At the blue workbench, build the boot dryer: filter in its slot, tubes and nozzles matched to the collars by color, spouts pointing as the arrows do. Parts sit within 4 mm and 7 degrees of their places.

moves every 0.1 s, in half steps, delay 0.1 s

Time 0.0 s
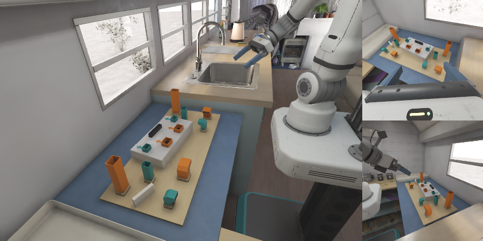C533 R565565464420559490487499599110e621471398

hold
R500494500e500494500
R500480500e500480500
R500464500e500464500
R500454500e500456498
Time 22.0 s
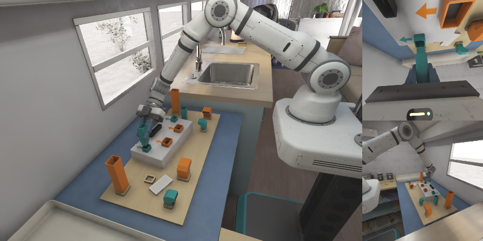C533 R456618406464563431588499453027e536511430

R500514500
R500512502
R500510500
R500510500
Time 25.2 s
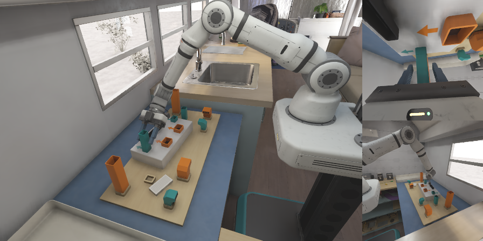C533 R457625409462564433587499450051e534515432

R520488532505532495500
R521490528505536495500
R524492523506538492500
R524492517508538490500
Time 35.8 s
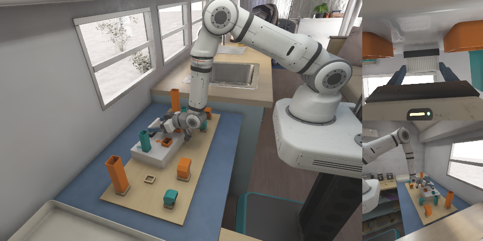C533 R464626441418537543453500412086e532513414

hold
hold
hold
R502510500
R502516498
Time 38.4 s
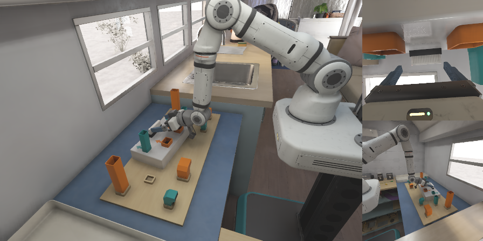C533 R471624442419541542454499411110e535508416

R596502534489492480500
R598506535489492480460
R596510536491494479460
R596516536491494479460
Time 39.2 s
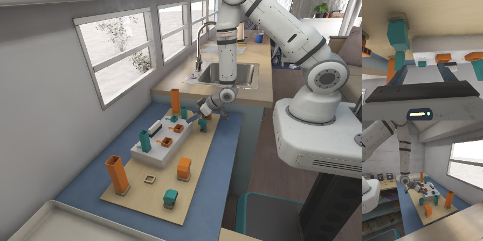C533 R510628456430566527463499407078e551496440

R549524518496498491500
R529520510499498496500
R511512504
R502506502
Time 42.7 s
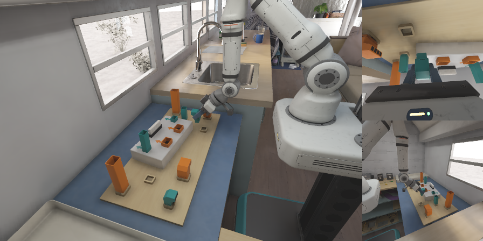C533 R512624453436573526463500407032e556489435

R424448445500504500500
R422452444500504500500
R419454442500504500500
R419458442500504502500
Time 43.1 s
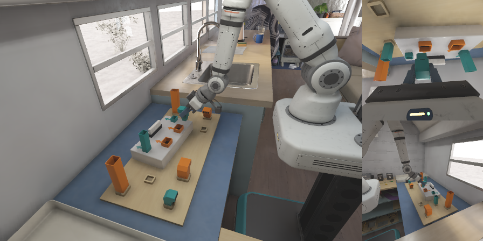C533 R496613442437573528460500409032e559481420

R419460442500504502500
R419464442500504500500
R419466440500504500500
R418470438500506500500
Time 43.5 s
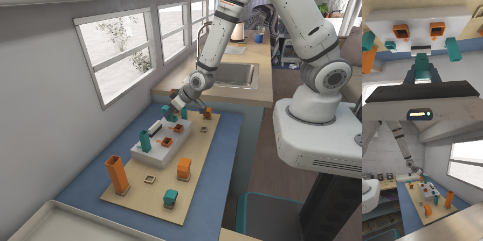C533 R479605430438572530457500410032e560480410

R419472440500506500500
R424478445
R434486453500502500500
R453496465
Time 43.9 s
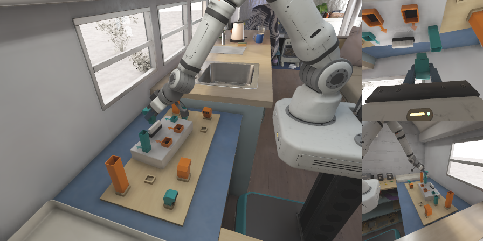C533 R463599417439572532454500411032e556483402

R470504478
R488504490
hold
R500498500
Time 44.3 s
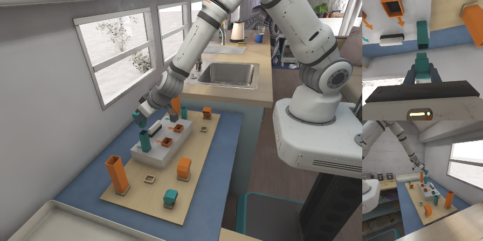C533 R455599412439572532454500411032e552487399

hold
hold
R497510497
R494522493
R494526493
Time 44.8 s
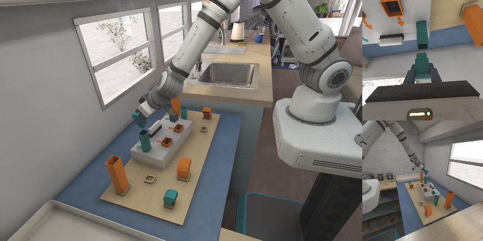C533 R455599412439572532454500411032e552487399

R499524496
R502520498
R502516500
R500512500
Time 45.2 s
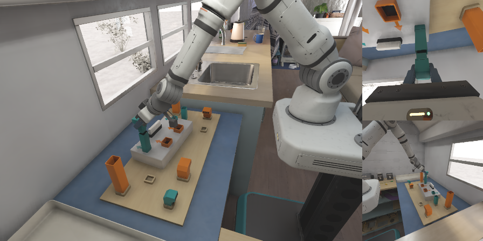C533 R455605410439572532453500411032e549490398

R500510500
R500510500
R500512500
hold
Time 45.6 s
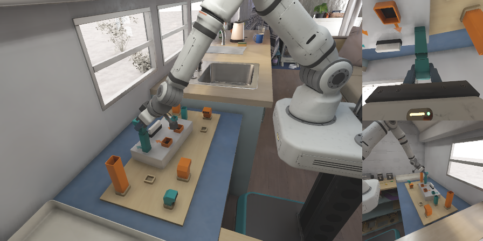C533 R455607410439572532453500411032e548491398

hold
hold
R500510500500500498490
R500514500
R498518500
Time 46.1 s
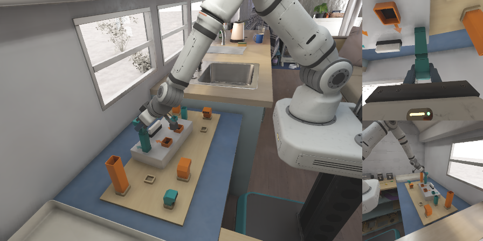C533 R455607410439572532454500411032e548491398

R498520500
R498526500
R498532502
R497534503
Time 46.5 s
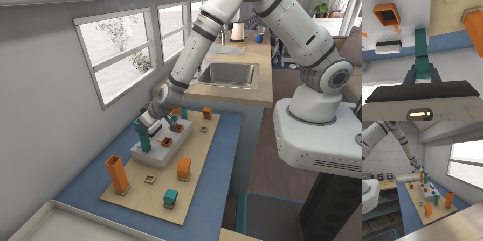C533 R455609410438572532453500411032e547492398

R497532503
hold
hold
R498516502
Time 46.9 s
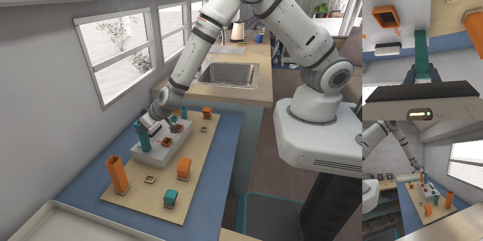C533 R455610410438572532454499411032e545494398

R500506502500500498525
R500502502
hold
hold
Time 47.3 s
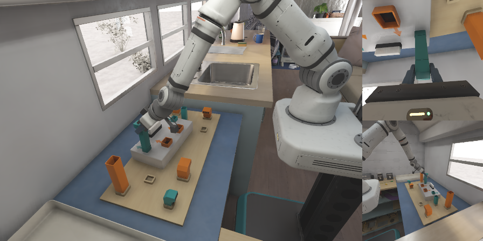C533 R455610411439572532453499411040e546493398

hold
hold
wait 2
R507488496
R517474492
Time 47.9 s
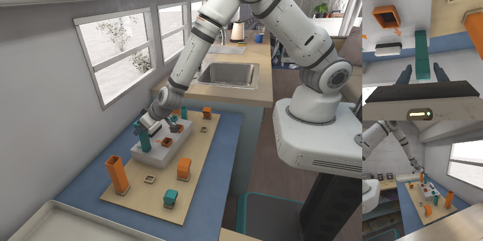C533 R455610411439572532454500411057e546493398

R530454487
R541440489
R550428505500498502500
R557426526502496502500
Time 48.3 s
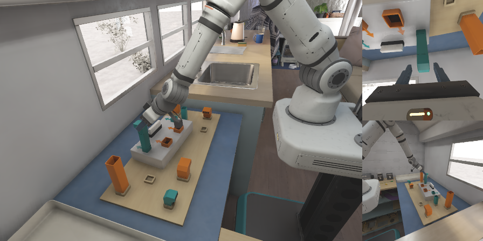C533 R460602409439572532454500411057e553486398

R555444555503496503500
R549470579
R538498594500496502500
R533512599500496502500
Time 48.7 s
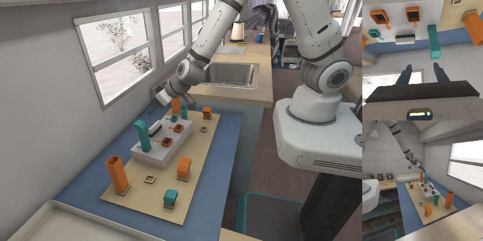C533 R471591418436571531456500410057e566476404

R534526597501496504500
R535532593503496503508
R538540588503496503500
R540542585503496503500
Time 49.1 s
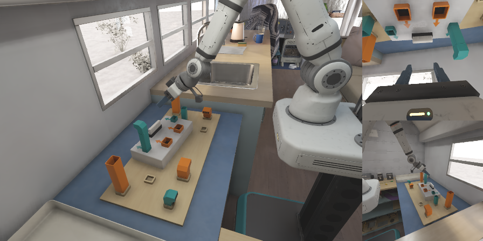C533 R478595439434569530459500409057e566476414

R544546584501496504500
R545548582500496502500
R548552577500496502500
R550552575503496503500
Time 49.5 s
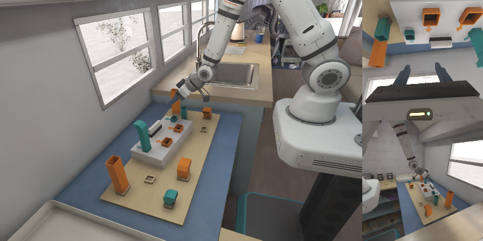C533 R487604456432567529461500408065e563480427

R553554572503496503500
R553556570500496502500
R547554561500496502500
R539548553
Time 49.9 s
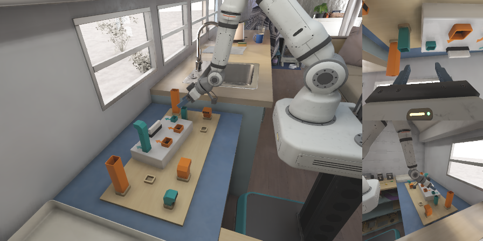C533 R498616471430566527464500407065e561487443

R527538537
R514528524
R505516511
hold
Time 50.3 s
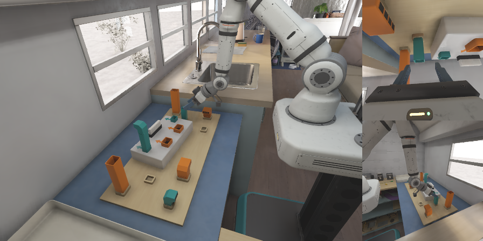C533 R504624480429565526465500406065e560495453

hold
hold
hold
R493516504500500502500
R486534509
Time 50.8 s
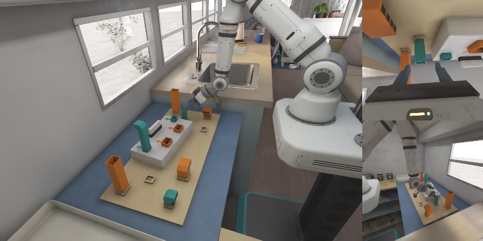C533 R504625480429565527465500406065e559495454

R479550515
R477552517
R478548513
R481542508500500500484
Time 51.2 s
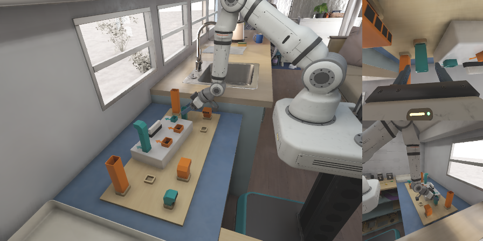C533 R500634483428565527465500406065e554504458

R485532505
R491522504
R497512503
hold
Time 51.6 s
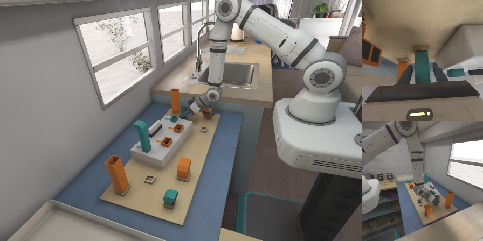C533 R497641485428565527465500406049e550511460

hold
R500498500500500500480
hold
hold
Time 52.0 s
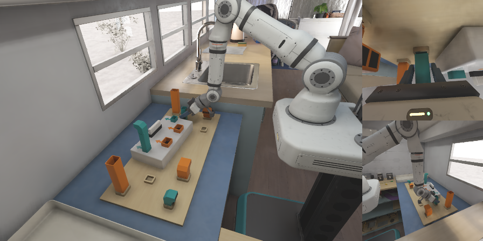C533 R497641485428565527465500406040e550512460

hold
R500500500500500500494
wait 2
R500484500
R500468498
R499446496500502500500
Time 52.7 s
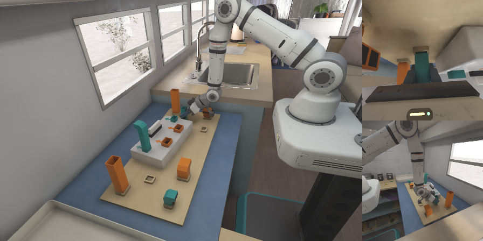C533 R496641485429565527465500406033e550511460

R496432493500504500500
R488420484500508500500
R479414470502510500500
R468418456502510500500
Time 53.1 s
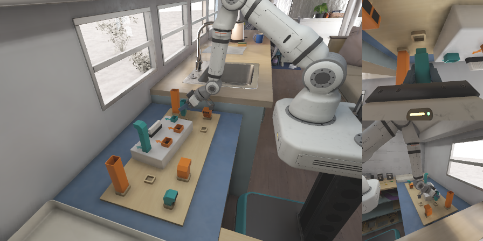C533 R495628483429565529462500407033e555499453

R459430446500510500500
R456452442500508500500
R459474446500508500500
R470496460
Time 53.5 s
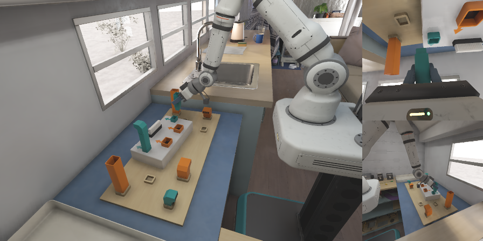C533 R488613473432565534456500410033e557488438

R483510477
R492512492
hold
hold
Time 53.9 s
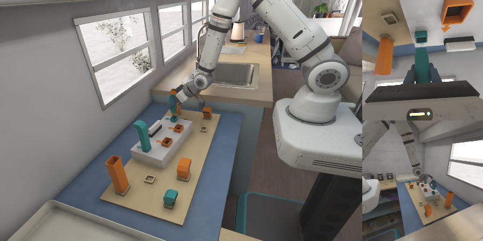C533 R483614467433565535454500411033e554489433

hold
R500512500
R498526498500502500500
R498532498
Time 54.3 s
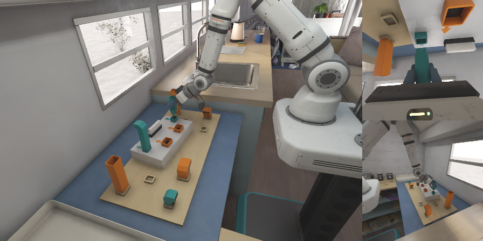C533 R483616467432565535454500411033e554490434

R500526498
R502520500
R500516500
R500512500
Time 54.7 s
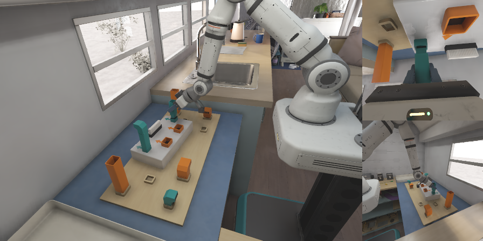C533 R483621467433565536453500412033e550494435

R500510500
R502508500
R500510500
R500508500
